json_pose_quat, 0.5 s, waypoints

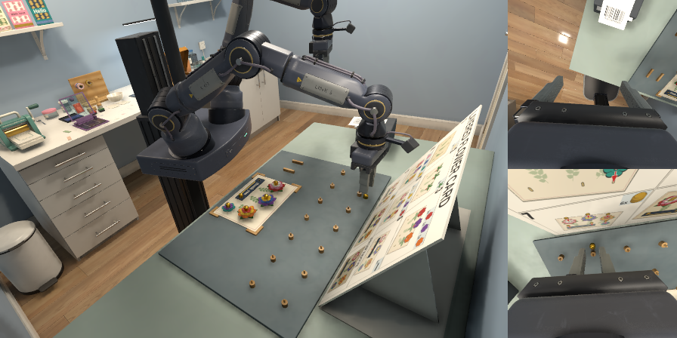R 651 -231 50, 0 0 -100, -33 -94 0, 25. L 469 162 228, 0 0 -100, 0 -100 0, 110. Base. Camera 653 -888 522, -37 76 -53, 92 36 -13
{"right": {"position": [0.651, -0.231, 0.050], "rotation": [0.000, 0.986, -0.170, -0.002], "gripper": 0.025}, "left": {"position": [0.469, 0.162, 0.228], "rotation": [0.001, -1.000, 0.000, 0.001], "gripper": 0.110}, "base": [0.000, 0.000, 0.000]}

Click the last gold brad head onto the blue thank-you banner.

{"right": {"position": [0.652, -0.232, 0.022], "rotation": [0.000, 0.986, -0.170, 0.000]}}
